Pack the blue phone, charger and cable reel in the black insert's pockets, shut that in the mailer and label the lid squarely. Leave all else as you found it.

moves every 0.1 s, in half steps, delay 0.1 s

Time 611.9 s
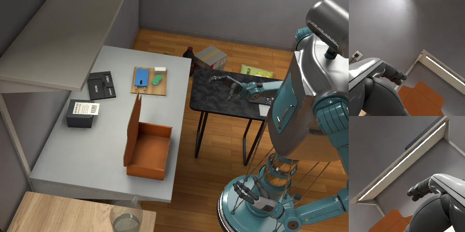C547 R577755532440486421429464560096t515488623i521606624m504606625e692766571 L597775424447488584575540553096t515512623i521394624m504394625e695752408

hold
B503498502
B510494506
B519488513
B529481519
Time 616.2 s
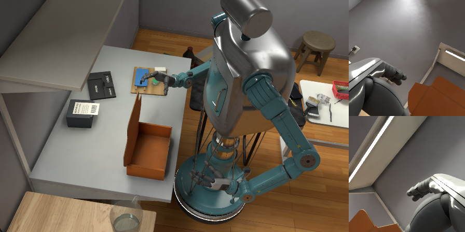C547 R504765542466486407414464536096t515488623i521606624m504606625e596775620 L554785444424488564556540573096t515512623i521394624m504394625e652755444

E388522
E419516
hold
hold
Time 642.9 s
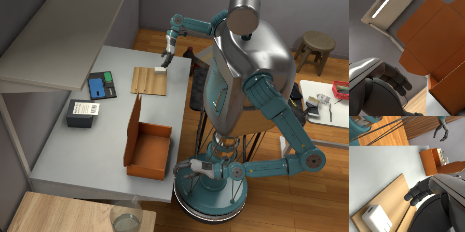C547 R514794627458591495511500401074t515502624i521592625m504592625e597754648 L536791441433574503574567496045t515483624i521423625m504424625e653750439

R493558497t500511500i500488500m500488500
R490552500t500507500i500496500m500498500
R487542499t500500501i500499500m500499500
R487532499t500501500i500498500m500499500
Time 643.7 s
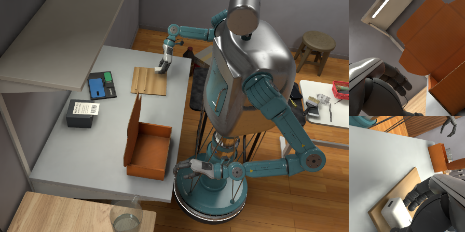C547 R511808626458591495511500401045t515518624i521576625m504578625e594758645 L536791441433574503574567496045t515483624i521423625m504424625e653750439

hold
Rt500506500i500494500m500495500
Rt500512500i500488500m500489500
Rt500512500i500488500m500488500
Rt500501500i500499500m500499500
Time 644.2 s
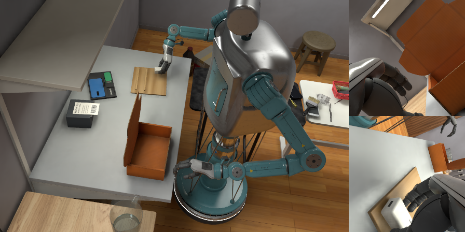C547 R511808626458591495511500401038t515520625i521572625m504574625e594758645 L536791441433574503574567496045t515483624i521423625m504424625e653750439

Rt501507498i499496498m500500499
Rt501515496i499491497m500498498
Rt502520494i499487496m500494498
Rt501518495
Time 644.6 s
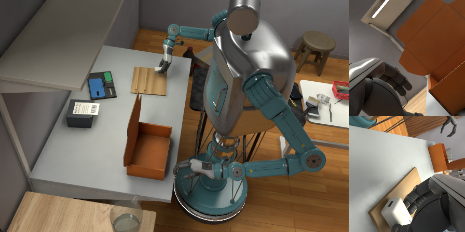C547 R511808626458591495511500401029t515525624i521569625m504570625e594758645 L536791441433574503574567496045t515483624i521423625m504424625e653750439

Rt501518495i500486496m500493498
hold
Ri500486497
hold
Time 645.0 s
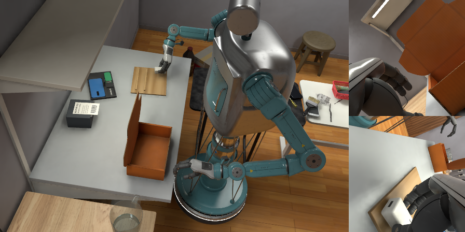C547 R511808626458591495511500401029t515525624i521569625m504570624e594758645 L536791441433574503574567496045t515483624i521423625m504424625e653750439

hold
R500472500
R498444498500502500500
R483432487500512500500
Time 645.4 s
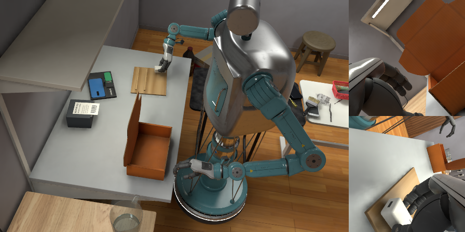C547 R511804626458591495511500401029t515525624i521569625m504570624e594758646 L535791441433574503574567496045t515483624i521423625m504424625e653750439

R468436472500522500500
R451458461500530500500
R442482455500534500500
R439496453500538500500
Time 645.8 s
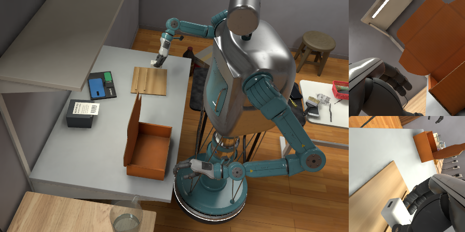C547 R503794621458591503494501400029t515525624i521569625m504570624e592757647 L536791441433574503574567496045t515483624i521423625m504424625e653750439

R439498453498538502500
R439500452498538502500e459534470
R439500452500538502500e451538463
R439500452500538500500e448540458
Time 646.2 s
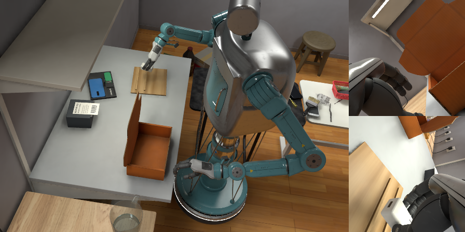C547 R491794611461591514468500405029t515525624i521569625m504570624e583762644 L536791441433574503574567496045t515483624i521423625m504424625e653750439

R439500452498538500500
R439500452498538502500
R439500452500538502500
R437500452500538500500
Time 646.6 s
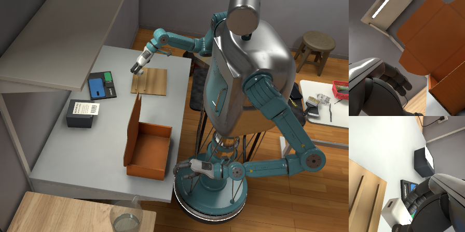C547 R478794602466591524443500418029t515525624i521569625m504570625e572770634 L536791441433574503574567496045t515483624i521423625m504424625e653750439

R437500452500538500500
R439500453500538500500
R439498453500538502500e441516412
R437498454500538502500
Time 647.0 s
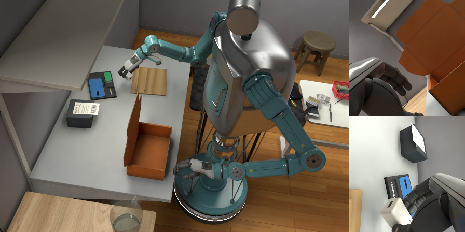C547 R465794592474591532423501436029t515525624i521569625m504570625e558775619 L536791441433574503574567496045t515483624i521423625m504424625e653750439

R437500452500538500500
R439502452500538500500e436484438
R441504453500536500500e434474459
R452512465502528502500e446474479
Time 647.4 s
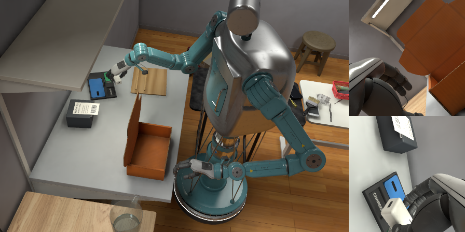C547 R452794582484591538408501460029t515525624i521569625m504570625e545775602 L536791440433574503574567496045t515483624i521423625m504424625e653750439

R466520474500520502500e465480487
R483518487500510502500e483490495
hold
R500502500500500500500
